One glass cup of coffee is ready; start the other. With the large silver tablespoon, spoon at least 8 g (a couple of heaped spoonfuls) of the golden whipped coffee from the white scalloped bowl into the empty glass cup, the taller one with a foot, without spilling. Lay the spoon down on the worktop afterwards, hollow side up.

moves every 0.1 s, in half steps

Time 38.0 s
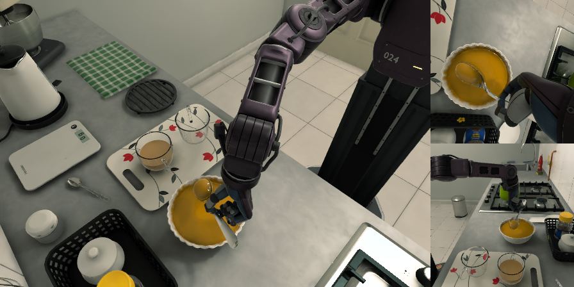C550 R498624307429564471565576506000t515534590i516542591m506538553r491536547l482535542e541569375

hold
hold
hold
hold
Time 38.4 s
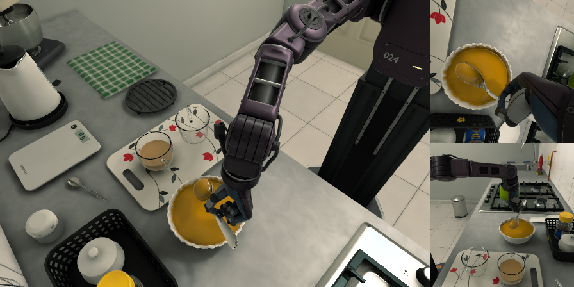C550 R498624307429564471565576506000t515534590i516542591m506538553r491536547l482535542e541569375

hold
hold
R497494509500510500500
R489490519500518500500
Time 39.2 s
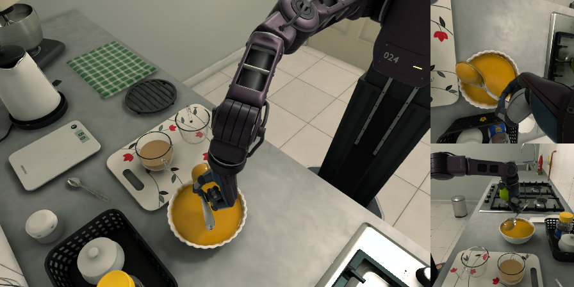C550 R492621314424564488565575490000t515534590i516542591m506538553r491536547l482535542e537566378

R469482550496540500500
R468484552497540501500
R467486554498542499500e486480525
R466488556498542499500
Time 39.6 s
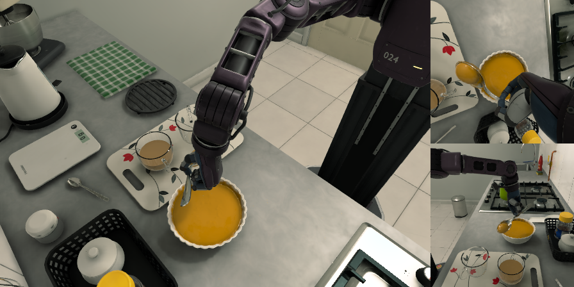C550 R484618326424564509559574468000t515534590i516542591m506538553r491536547l482535542e533562384

R466490556497542501500
R468492558497540501500
R469492561497540501500
R471494562497540501500
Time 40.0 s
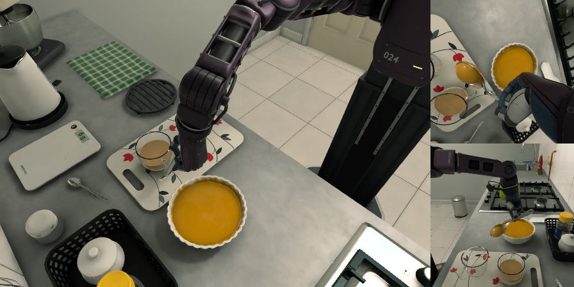C550 R477617338429564528548574452000t515534590i516542591m506538553r491536547l482535542e530559390

R470494564497540501500
R472496564497540501500
R473496567497540501500
R472496569497540503500
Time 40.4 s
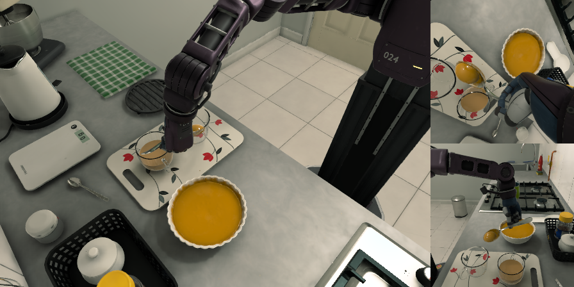C550 R471616351438564545533573440000t515534590i516542591m506538553r491536547l482535542e526558397

R473496573495540502500
R475496574493540502500e479498556
R478496577489540500500
R478496577485538501500
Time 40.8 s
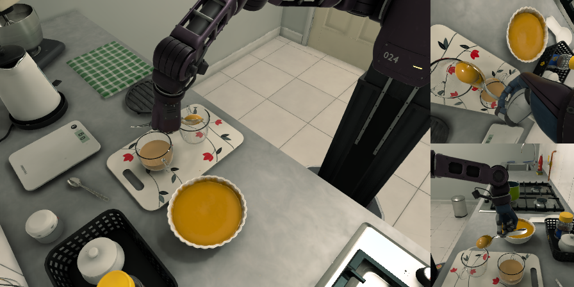C550 R466616366451567556514569429000t515534590i516542591m506538553r491536547l482535542e522556407

R481496574478530501500
R488498566470520500500e481500604
R496496545466504500500e484512607
R501498526464492499500e490524601
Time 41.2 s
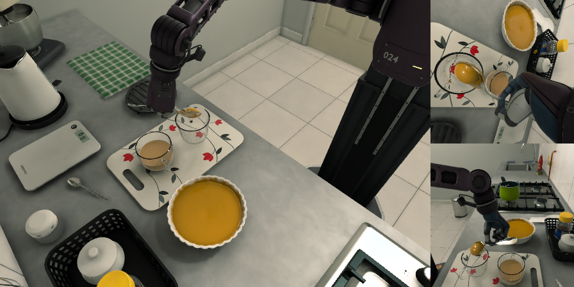C550 R464616377456577546506554416000t515534590i516542591m506538553r491536547l482535542e518556425

R505498510466482500500e495528583
R505500504466478500500e498526570
R506498500467476498500
R506498502467476496500
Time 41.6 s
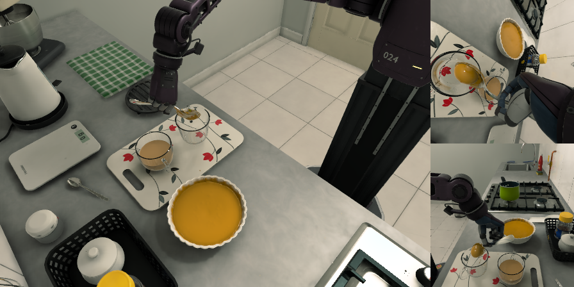C550 R464616377452585521519534408000t515534590i516542591m506538553r491536547l482535542e518561440

R506500502468476494500
R504500501469476493500
R504500501469474491500
R502498501469474491500
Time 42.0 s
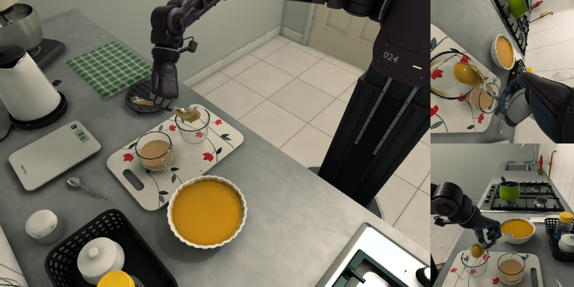C550 R465617377455589495536513408000t515534590i516542591m506538553r491536547l482535542e518566447

R504500501470474489500
R502500501470474489500
R502500501470474489500
R502498501472474490500
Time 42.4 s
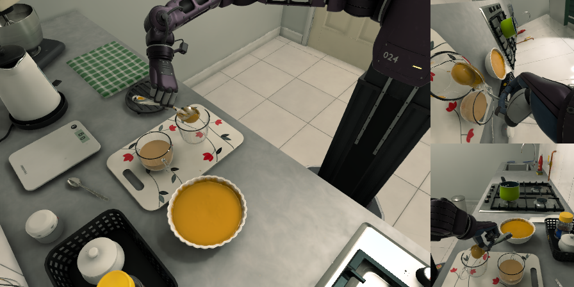C550 R465617376463589473550494413000t515534590i516542591m506538553r491536547l482535542e518572448

R502498501474476490500
R502498501478480492500
R503500499483484494500t505523480i504482487
R504498500489490496500
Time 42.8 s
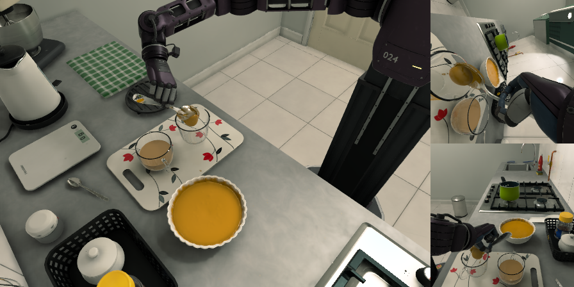C550 R465617376474585454561478424000t515534590i516542591m506538553r491536547l482535542e517577444

R504498500493494497500
hold
hold
hold
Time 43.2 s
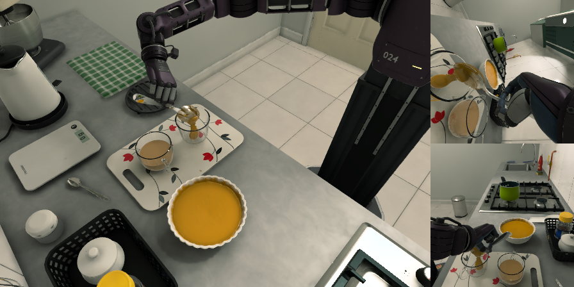C550 R465617376476584452562475426000t515534590i516542591m506538553r491536547l482535542e517578442

hold
hold
hold
hold
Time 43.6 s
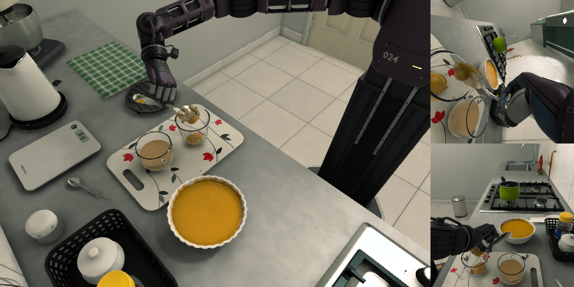C550 R465617376476584452562475426000t515534590i516542591m506538553r491536547l482535542e517578442

hold
hold
hold
hold
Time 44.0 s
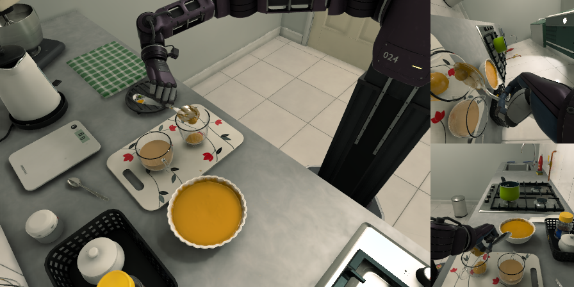C550 R465617376476584452562475426000t515534590i516542591m506538553r491536547l482535542e517578442

hold
hold
hold
hold
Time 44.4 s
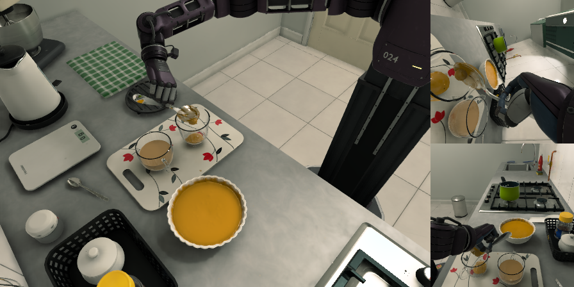C550 R465617376476584452562475426000t515534590i516542591m506538553r491536547l482535542e517578442

hold
hold
hold
hold
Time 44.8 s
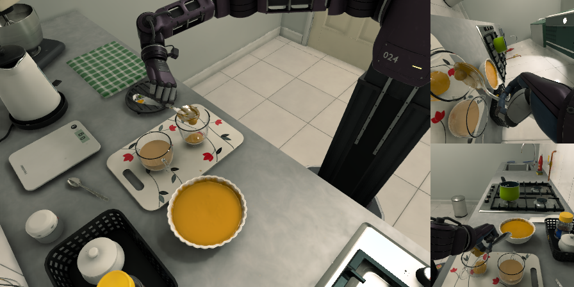C550 R465617376476584452562475426000t515534590i516542591m506538553r491536547l482535542e517578442

hold
R503496499507506503500
R503496497516510504500
R505494498525516507500
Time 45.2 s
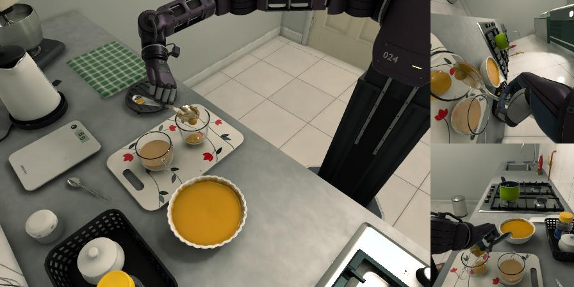C550 R465617376473587458559481422000t515534590i516542591m506538553r491536547l482535542e517576443

R505492498530520507500
R503490497533524508500
R503490497533524508500e504454501
R504492495534524511500e502456494
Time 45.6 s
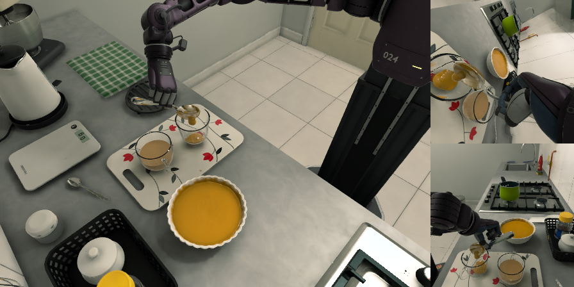C550 R465616376464591480548499413000t515534590i516542591m506538553r491536547l482535542e518570445

R504492495534522511500e500458483
R506492489536520511500t506523479e500464472
R506492483536518511500
R510492474538514512500
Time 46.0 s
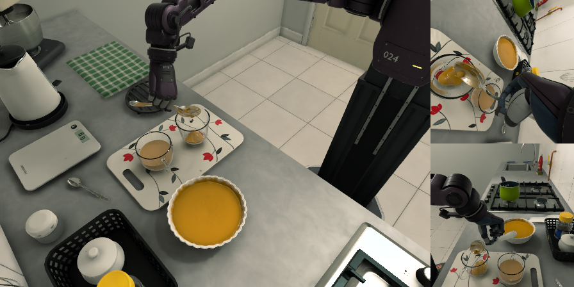C550 R465615375456589510534527410000t515534590i516542591m506538553r491536547l482535542e518562440

R514492463539508515500
R520492446539498517500
R528494431534490517500
R533494418528478517500
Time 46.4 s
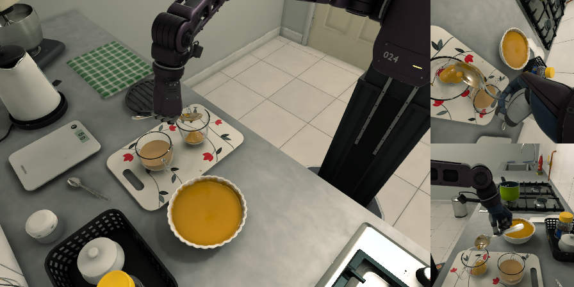C550 R468613364447579530531551420000t515534590i516542591m506538553r491536547l482535542e518557425

R537496411522470517500
R541496408516464514500
R542498409510460512500
R544498412507460511500
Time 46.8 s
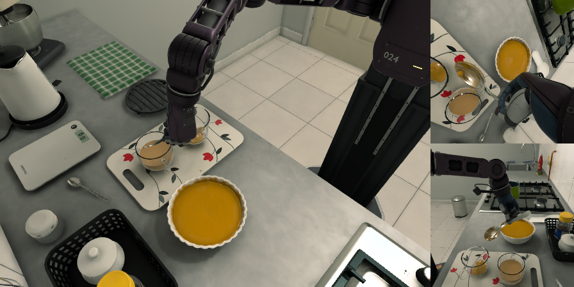C550 R474613347433571523544562435000t515534590i516542591m506538553r491536547l482535542e521556409

R543498414504458512500
R543498418502460511500
R543498420498460510500
R544498422497458509500
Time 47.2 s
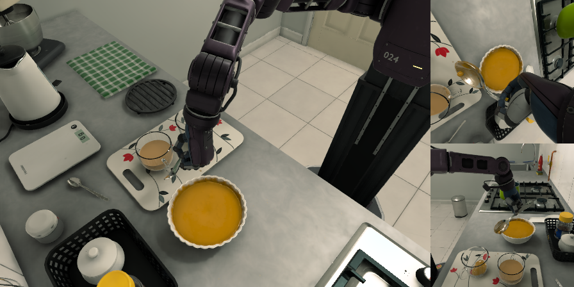C550 R482612330425566504555566449000t515534590i516542591m506538553r491536547l482535542e525557399

R542498426495458509500
R541500430495458507500
R539500429494458504500
R538502431492458504500
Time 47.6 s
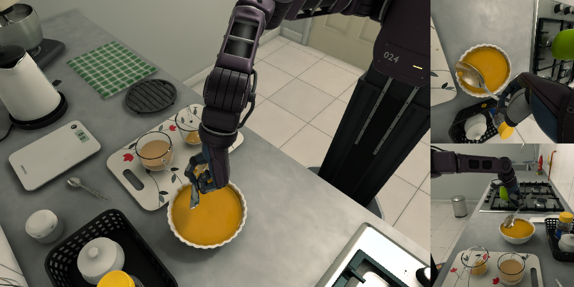C550 R489613315424562480565567464000t515534590i516542591m506538553r491536547l482535542e528560392

R538504433490458503500
R538508437490458503500
R537516441491460501500
R531534450489466500500
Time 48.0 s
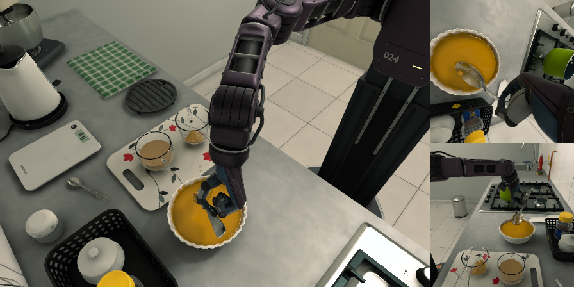C550 R495614304431560459571566477000t515534590i516542591m506538553r491536547l482535542e531565386

R525554460490472498500
R516568480492484499500
R511572498494492498500
R510564512
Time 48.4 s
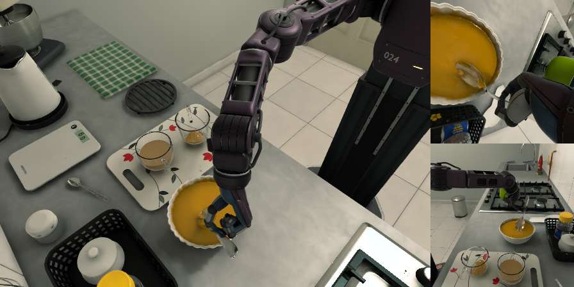C550 R499628298438558447575564483000t515534590i516542591m506538553r491536547l482535542e533574384

R510556519
R509548521503500503500
R507542522511500506500
R504530518520500510500
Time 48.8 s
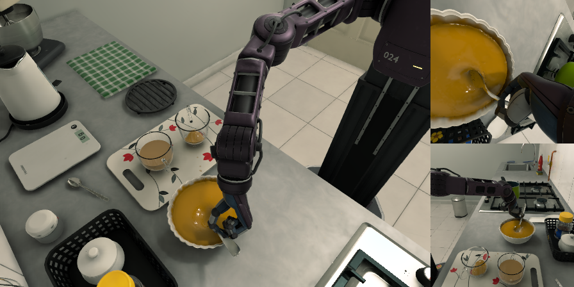C550 R500637302437559449573566486000t515534590i516542591m506538553r491536547l482535542e531578386

R501518515527500512500
R501504509529502513500
R502492507527502512500
R502486505524500511500
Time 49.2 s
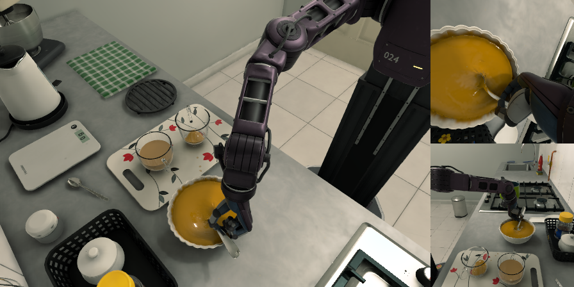C550 R499639304432562459568573496000t515534590i516542591m506538553r491536547l482535542e535578380

R501486503518500509500
R501484503514500507500
R504484501512500507500
R504482501511500506500
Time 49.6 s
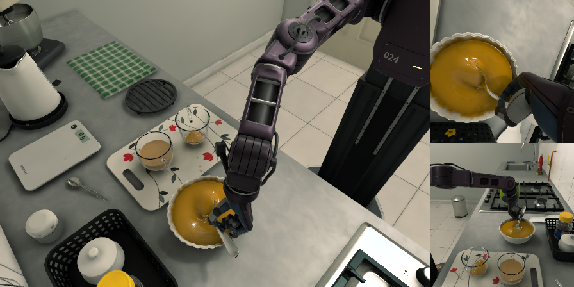C550 R499636305429562466564576505000t516534590i516542591m506538553r491536547l482535542e539577376

R504480501509502503500
R501478503509502503500
R503476503507500503500
R503474503505500504500
